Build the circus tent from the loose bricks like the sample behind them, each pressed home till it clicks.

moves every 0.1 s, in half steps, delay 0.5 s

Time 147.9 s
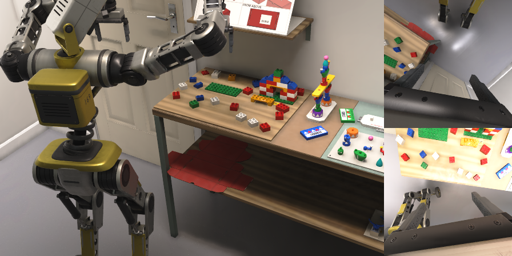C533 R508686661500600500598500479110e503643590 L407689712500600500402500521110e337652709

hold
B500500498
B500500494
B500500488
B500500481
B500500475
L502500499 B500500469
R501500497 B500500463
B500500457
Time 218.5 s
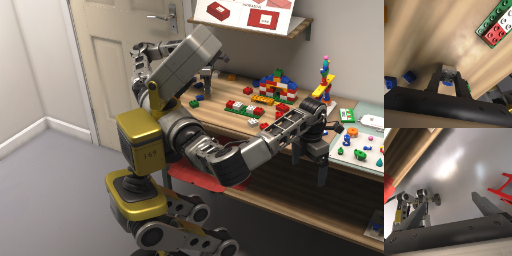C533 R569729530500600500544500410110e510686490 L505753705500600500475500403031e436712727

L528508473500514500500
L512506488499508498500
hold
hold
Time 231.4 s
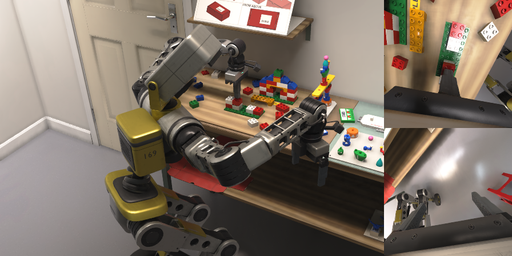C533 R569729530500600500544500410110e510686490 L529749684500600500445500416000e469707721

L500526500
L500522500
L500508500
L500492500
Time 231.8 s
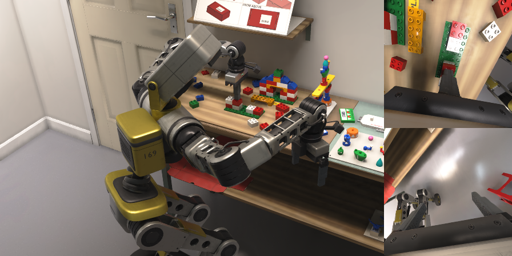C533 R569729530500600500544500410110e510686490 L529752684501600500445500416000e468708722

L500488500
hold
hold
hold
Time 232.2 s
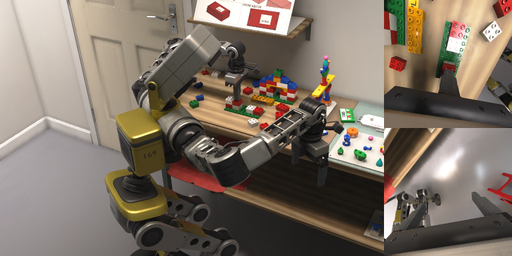C533 R569729530500600500545500410110e510686490 L529752684500600500445500416000e469709722

L504494488500506500540
L511492472500514500540
L520498452500524500540e536490482
L527510434500534500516e550492474
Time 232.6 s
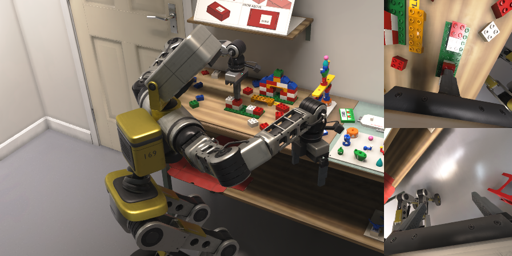C533 R569729530500600500544500410110e510686490 L529750684500600500445500416000e469708721

L532518422500540500500
L532520419500540500500
L532518422500538500500
L527516429499536498500
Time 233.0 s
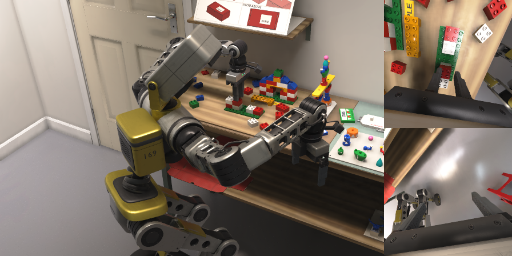C533 R569729530500600500544500410110e510686490 L531749678500600500437500422040e473707719

L521514447499528498500
L515508467500518500500
L507504484500508500500
hold
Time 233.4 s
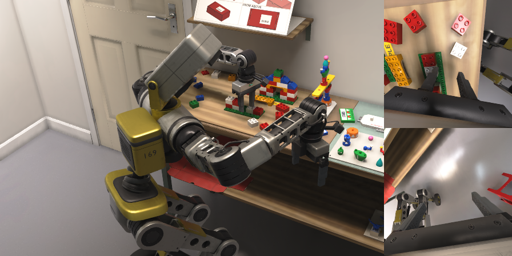C533 R569729530500600500545500410110e510686490 L539754659499600500415500447046e487707710

hold
hold
L500500500
hold
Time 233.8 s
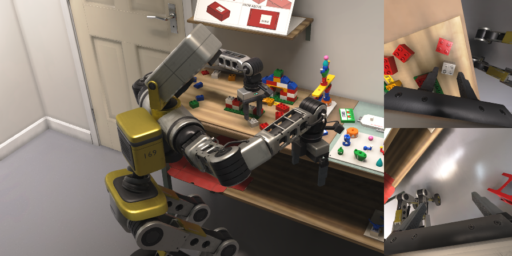C533 R569729530500600500545500410110e510686490 L542755652500600500409500458046e493708705

hold
L500516500
L500532500500498500500
L501534502
L500526500
L500516500
L500508500500500500460
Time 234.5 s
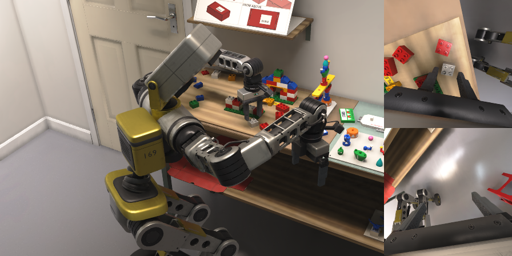C533 R569729530500600500544500410110e510686490 L542757652500600500409500458046e493709705

L500502500500500500460
L500500500500500500460
L500500500500500500490
L500498500500500500490
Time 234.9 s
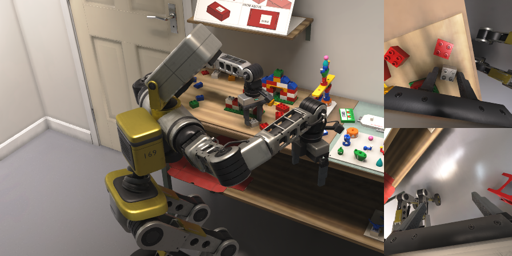C533 R569729530500600500544500410110e510686490 L542762652500600500410500457046e493712706

L500482500500500500490
L501466502500498500500
L506464513500490500500
L510470527500478500500
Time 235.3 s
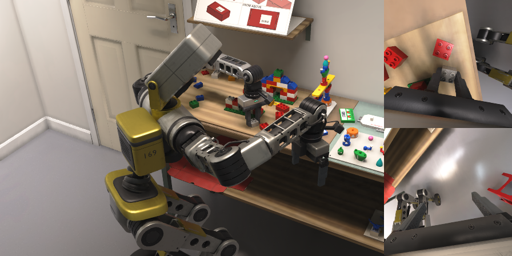C533 R569729530500600500545500410110e510686490 L542763653500600500410500457031e493712706

L516478544500462500500
L521484557500452500500
L522488559500452500500
L521492553500454500500
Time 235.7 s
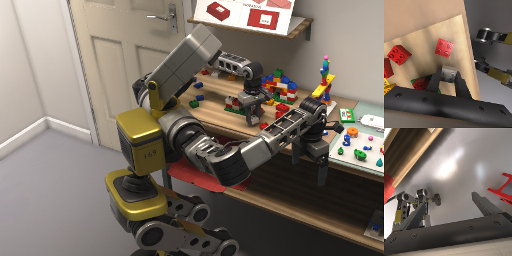C533 R569729530500600500544500410110e510686490 L542757654500600500411500454031e493709706

L515500540502466499500
L509506525502480499500
L505506511500490500500
hold
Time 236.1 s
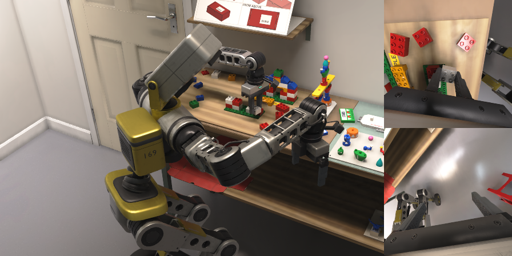C533 R569729530500600500544500410110e510686490 L546753665500600499431499428031e490707708

hold
hold
hold
hold
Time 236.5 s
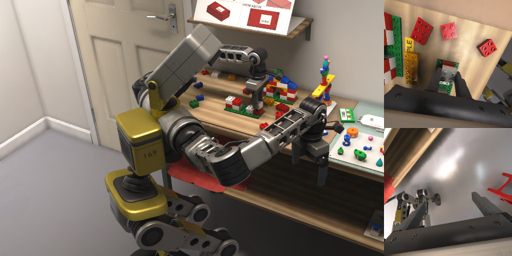C533 R569729530500600500545500410110e510686490 L549754671500600500445500416031e488708710

hold
L502508499
L503514501
L499512503
L497504502
L498506501
L500508500
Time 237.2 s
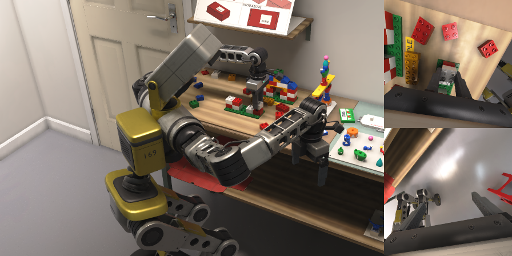C533 R569729530500600500545500410110e510686490 L549754671500600500445500416031e489708709

L502506499
L502504499501500502510
L502502499500500500500
hold
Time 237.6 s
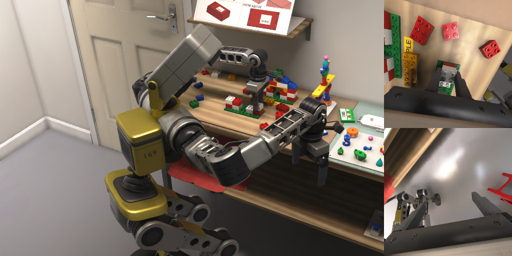C533 R569729530500600500544500410110e510686490 L549756671500600500445500416031e488709710

hold
L500496500
L498476501
L498456501
L500464500
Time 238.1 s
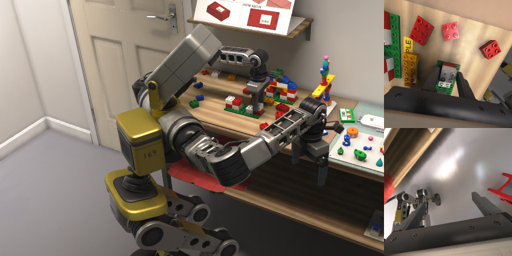C533 R569729530500600500545500410110e510686490 L549756671500600500445500416041e489709709

hold
hold
L500500500500500500460
hold
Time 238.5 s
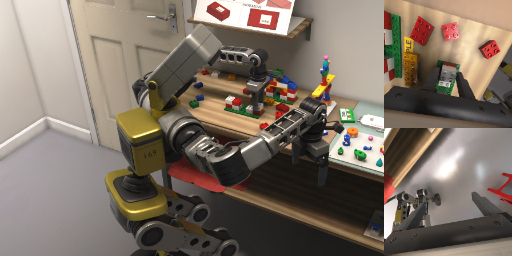C533 R569729530500600500545500410110e510686490 L549752671500600500445500416041e488707709

hold
hold
L500502500
L500512500
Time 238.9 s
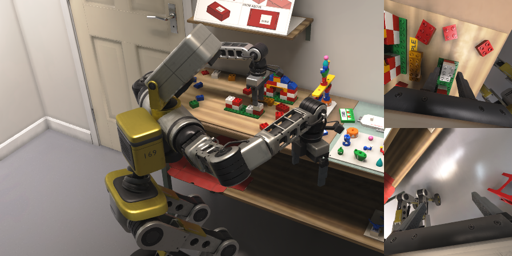C533 R569729530500600500545500410110e510686490 L549749671500600500445500416041e489706709

L500524500
L500526500e498502501
L500526500e498502501
L500526500e501510502
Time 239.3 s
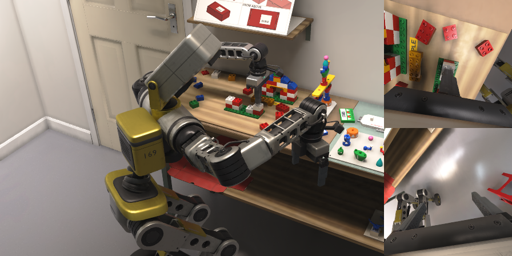C533 R569729530500600500544500410110e510686490 L549749671500600500445500416000e489706709

L500522500
L500508500
L500492500
L500488500
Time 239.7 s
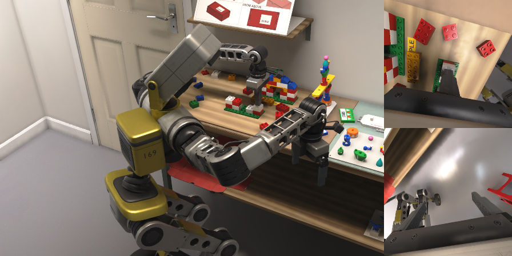C533 R569729530500600500545500410110e510686490 L549752671501600500445500416000e488706709

hold
hold
hold
L510496496500492500540
